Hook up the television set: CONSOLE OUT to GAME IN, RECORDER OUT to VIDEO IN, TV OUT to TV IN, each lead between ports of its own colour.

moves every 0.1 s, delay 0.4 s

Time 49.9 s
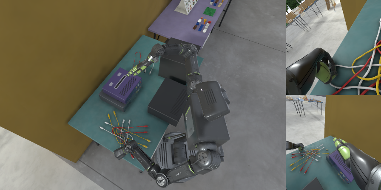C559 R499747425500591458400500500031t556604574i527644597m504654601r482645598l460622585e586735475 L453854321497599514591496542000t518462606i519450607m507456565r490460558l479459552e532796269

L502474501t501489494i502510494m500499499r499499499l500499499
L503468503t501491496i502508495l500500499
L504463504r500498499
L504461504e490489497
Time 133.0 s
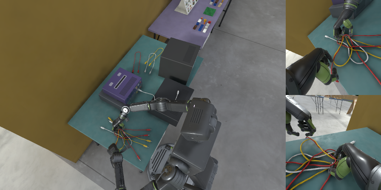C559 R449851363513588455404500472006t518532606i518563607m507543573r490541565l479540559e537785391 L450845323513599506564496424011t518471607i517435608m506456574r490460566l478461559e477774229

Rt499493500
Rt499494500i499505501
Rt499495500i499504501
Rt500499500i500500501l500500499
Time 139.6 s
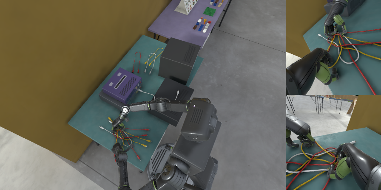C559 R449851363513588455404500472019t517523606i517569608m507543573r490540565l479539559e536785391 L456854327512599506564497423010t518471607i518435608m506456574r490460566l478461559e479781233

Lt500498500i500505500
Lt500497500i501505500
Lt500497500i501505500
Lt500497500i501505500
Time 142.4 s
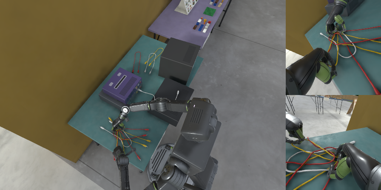C559 R449851363513588455404500472019t517523606i517569608m507543573r490540565l479540559e536785391 L460850317512599506564497423000t517462607i519449608m507455562r490458556l478457550e483775223

L510490474t503483489i504516488
Rt497500500i499500500 L509491474t503482487i504518486
Rt498499500i499503500m500500501r500500501l500500501 L508490477
Rt498497500i499505499r500500502 L507491480
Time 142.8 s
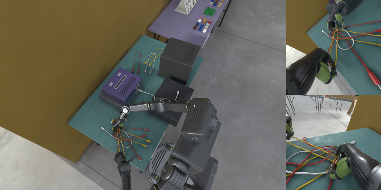C559 R449851362513588455404500472018t518523606i518569608m507543573r490540565l479539559e536785391 L463848307512599507564497423000t517461607i519449608m507455563r490457556l478458550e485770215

Rt499497500i499505499 L506493483
Rr500500502 L504496488
Rl501499501
hold
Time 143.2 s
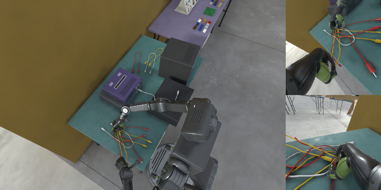C559 R449851362513588455404499472018t517523606i517570608m507543573r490540565l479539559e536785391 L466843298512599507564497423000t517461607i519449608m507455563r490457556l478458550e488760208

Ri500499500
Rl500500499
hold
Ri500499500r500501500
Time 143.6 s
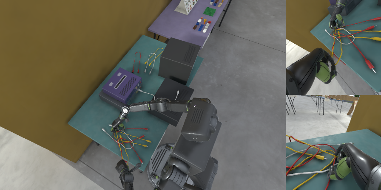C559 R448850362512589455404498472024t516520606i516575607m507543574r490540567l479539560e536785391 L468842293513599506563497423000t517461607i519448608m507455563r490457556l478458550e490756205

hold
hold
hold
Rr501500500
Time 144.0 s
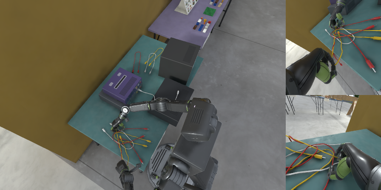C559 R448850363511589456404498472023t516520606i516574607m507543574r490540567l479539560e536785391 L468842293513599506564497423000t517461607i519449608m507455563r490457556l478458550e490756205

hold
hold
hold
hold
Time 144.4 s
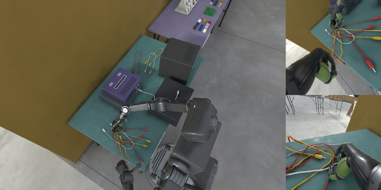C559 R448850363511589455404498472023t516520606i517573607m507543574r490540566l479539559e536785391 L468842293513599506564497423000t517461607i519449608m507455563r490457556l478458550e490756205

hold
hold
hold
hold
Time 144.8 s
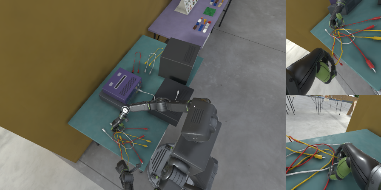C559 R448850363511589456404498472023t516520606i517573607m507543574r490540566l479539559e536785391 L468842293513599506564497423000t517461607i519449608m507455563r490457556l478458550e490756205

Rr500501501
hold
hold
Rr500500501
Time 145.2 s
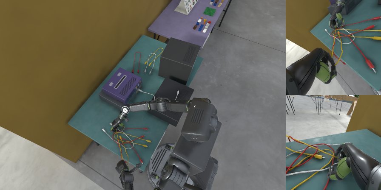C559 R448850363511589456404498472023t516520606i517573607m507543574r490540566l479539559e536785391 L468842293513599506564497423000t517461607i519449608m507455563r490457556l478458550e490756205

hold
hold
hold
hold
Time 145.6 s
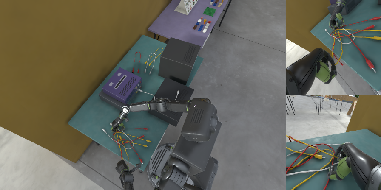C559 R448850363511589456404498472023t516520606i517573607m507543574r490541566l479539559e536785391 L468842293513599506564497423000t517461607i519449608m507455563r490457556l478458550e490756205

hold
hold
hold
hold
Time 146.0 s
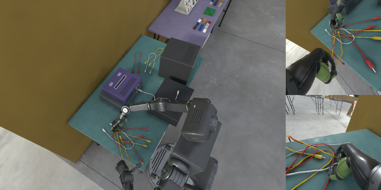C559 R448850363511589456404498472023t516520606i517573607m507543574r490540566l479539559e536785391 L468842293513599506564497423000t517461607i519449608m507455563r490457556l478458550e490756205

hold
hold
L500492503
L498485507500499500500
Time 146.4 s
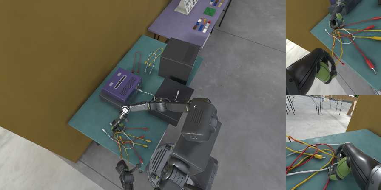C559 R448850363511589455404498472023t516520606i517573607m507543574r490540566l479539559e536785391 L468842293513599506564497423000t517461607i519449608m507455563r490457556l478458550e490756205

L496478512
L495473515t503484489i504517487
Rr501500500 L495469518501499500500t502488492i503513491m500500499
L495468519501498499500t501492495i502510494r500499499
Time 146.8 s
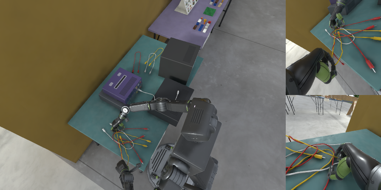C559 R448850363511589456404498472023t516520606i517573607m507543574r490540566l479539559e536785391 L468840294513599506564497423000t517461607i519449608m507455563r490457556l478458550e490755205

L494468520501498499500
Rr500500501 L493467520502498499500
L493468520502498499500
L493468521502497500500m500500501r500500501
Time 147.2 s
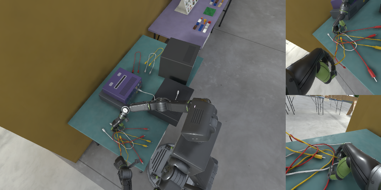C559 R448850363511589456404498472023t516520606i517573607m507543574r490540566l479539559e536785391 L465828300513599507565497424000t517461606i519449608m507455562r490457556l478458550e487755207

L493469522503497500500
L492470523503496500500e486503516
L491471523503496500500
L491471524503495500500
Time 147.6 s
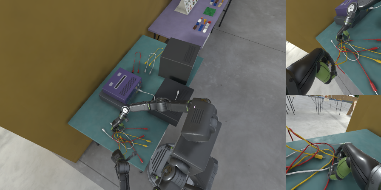C559 R448850363511589456404498472023t516520606i517573607m507543574r490540566l479539559e536785391 L462814309514598510568498426000t517462607i519449608m507455562r490456555l478458550e483757211

L492472524503495500500
L492472525503495501500
L492473525503494502500t501490494i502510493
L492474524504494501500t502488493i503512492
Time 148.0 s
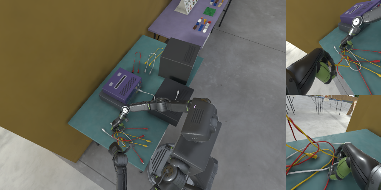C559 R448850363511589456404498472023t516520606i517573607m507543574r490540566l479539559e536784391 L458802319514598515572501431000t517462607i519449608m507455563r490456556l478458550e477759219

L493477522503495501500t502486492i503513490
L494480519502495501500t502484491i503515489
L495484515502496501500t503483489i504516487
L497487511502497502500t503481488i504518486
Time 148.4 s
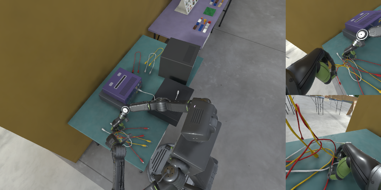C559 R448850363511589456404498472023t516520606i517573607m507543574r490540566l479539559e536785391 L454790330511597521578505437000t517462607i519449608m507455563r490456556l478458550e471761230

L499492505
hold
hold
hold
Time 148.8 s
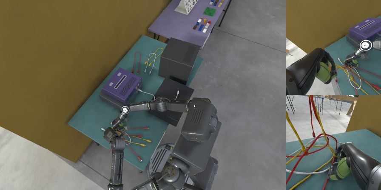C559 R448850363511589455404498472023t516520606i517573607m507543574r490540566l479539559e536785391 L451782338509596525581508443000t517461607i519449608m507455563r490456556l478458550e467761238

L501498501
Li504518485
Rl500501501
hold
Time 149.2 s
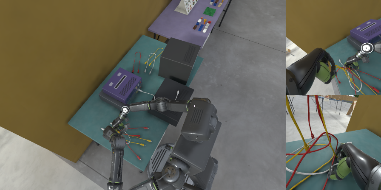C559 R448850363511589456404498472023t516520606i517573607m507543574r490540566l479539559e536785391 L451781339508596526582509443000t517461607i519449608m507455563r490456556l478458550e467761239

hold
hold
hold
Ri500500501l501500499 L502498500
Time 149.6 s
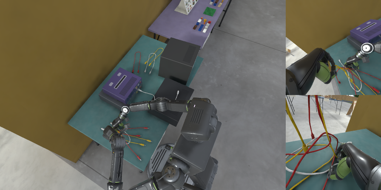C559 R448850363511589456404498472023t516520606i517573607m507543574r490540566l479539560e536785391 L450781339508596526582509443000t517461607i519449608m507455563r490456556l478458550e467761239

hold
hold
Rl501499500
Rr500501500
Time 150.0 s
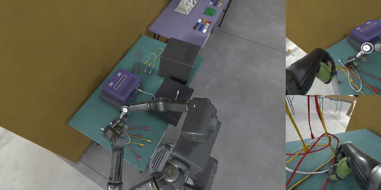C559 R448850363511589456404498472023t516520606i517573607m507543574r490540566l478540560e536784391 L450781339508596526582509443000t517461607i519449608m507455563r490456556l478458550e467761239

hold
R505504499503500499500
R505504499507500501500i500501499
R505503499511500502500
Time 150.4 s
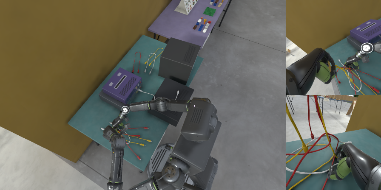C559 R448850363511589456404498472023t516520606i517573608m507543574r490540566l479539560e536785391 L451781339508596526582509443000t517461607i519449608m507455563r490456556l478458550e467761239

R504502499513500503500t500500501l500501500
R504501499511500503500i500499500r500499500 L501495503
R503501499509500503500 L501493505500499500500
Rt500498502 L501490508501498500500
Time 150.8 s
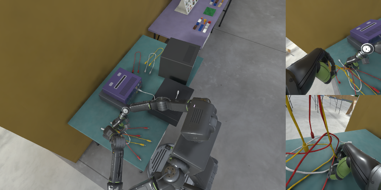C559 R448850364510592461404499472023t516521606i517573608m507543574r490541566l479539560e538785393 L450781339508596526582509443000t517461607i519449608m507455563r490456556l478458550e467761239

Rt500497502 L501487509501498500500
Rm499500501 L501483510501498501500
R503502500 L501479510501497501500
Rt499497502 L502476510501497501500
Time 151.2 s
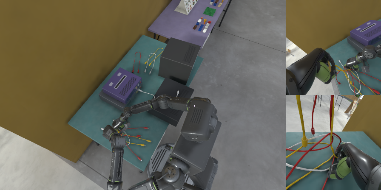C559 R448851364506597478404499472021t517522605i517573607m507543574r490540566l479540560e540784397 L450779340507596526582509444000t517461607i519449608m507455563r490456556l478458550e466761241

Ri500501500 L503474508501498502500t503481487
L502473506502499502500
Rt500501499 L502473505502499502500t504481486i505519484e495488510
L502475504t504480486i505520483e495487508
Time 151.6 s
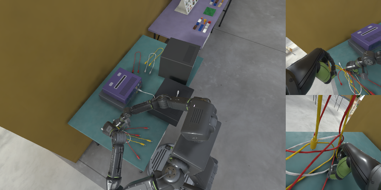C559 R448850364505597478404499472022t517521607i517572607m506543573r490540566l479540560e540784397 L450773345506596528584510447000t517461607i519449609m507455563r490456556l478458550e463759248

Rm501501505 L502477503502499501500
R501500498499500500500t500501499m501501502 L502490501500499500500
Rm501500500
hold
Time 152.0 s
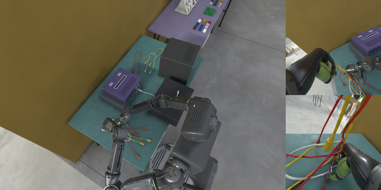C559 R448849364505598479404498472024t516519607i517573607m506543572r490540566l479540560e540784398 L451764348503595530585513449000t517461607i519449609m507455563r490456556l478458550e461754252

hold
Rm499500500
hold
hold
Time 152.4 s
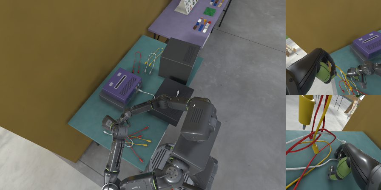C559 R449852364506598479404500472023t516520606i517573607m507544575r490540566l479540560e540785397 L451760348503595530586514450000t517461607i519449609m507455563r490456556l478458550e461753253

hold
hold
L502499501
hold
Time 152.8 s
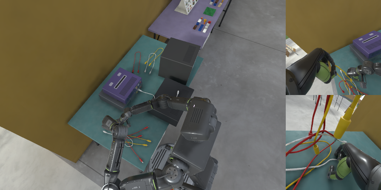C559 R449852364506597479404500472023t516521606i517573607m506544574r490540566l479540560e540785397 L451760348503595530586513450000t517461607i519449609m507455563r490456556l478458550e461753253

hold
L502499500
hold
hold
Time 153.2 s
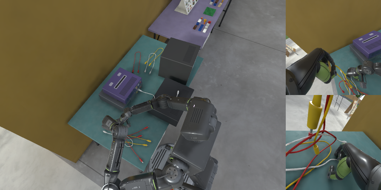C559 R449852364506598479404500472023t516521606i517573607m506544574r490540566l479540560e540785397 L451760348503595530586513450000t517461607i519449609m507455563r490456556l478458550e461753253

hold
hold
hold
hold
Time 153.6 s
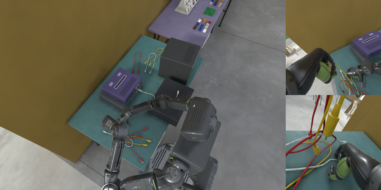C559 R449852364506598479404500472023t516521606i517573607m506544574r490540566l479540560e540785397 L451760348503595530586513450000t517461607i519449609m507455563r490456556l478458550e461753253

hold
hold
hold
hold
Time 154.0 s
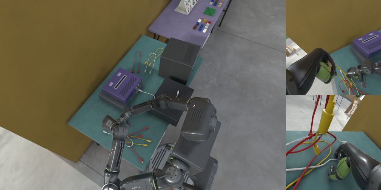C559 R449852364506598479404500472023t516521606i517573607m506544574r490540566l479540560e540785397 L451760348503595530586513450000t517461607i519449609m507455563r490456556l478458550e461753253

hold
hold
hold
hold
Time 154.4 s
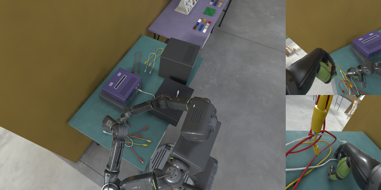C559 R449852364506598479404500472023t516521606i517573607m506544574r490540566l479540560e540785397 L451760348503595530586513450000t517461607i519449609m507455563r490456556l478458550e461753253

hold
hold
hold
hold
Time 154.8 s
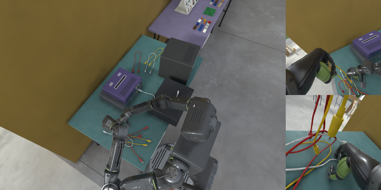C559 R449852364506598479404500472023t516521606i517573607m506544574r490540566l479540560e540785397 L451760348503595530586513450000t517461607i519449609m507455563r490456556l478458550e461753253

hold
hold
hold
hold
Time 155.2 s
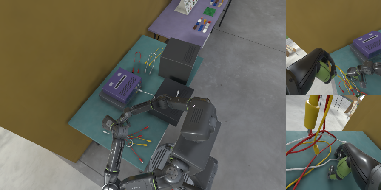C559 R449852364506598479404500472023t516521606i517573607m506544574r490540566l479540560e540785397 L451760348503595530586513450000t517461607i519449609m507455563r490456556l478458550e461753253

hold
hold
hold
hold
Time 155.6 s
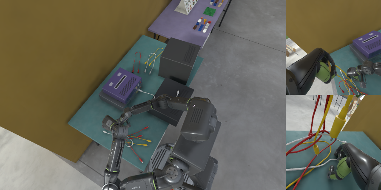C559 R449852364506598479404500472023t516521606i517573607m506544574r490540566l479540560e540785397 L451760348503595530586513450000t517461607i519449609m507455563r490456556l478458550e461753253

hold
hold
hold
hold
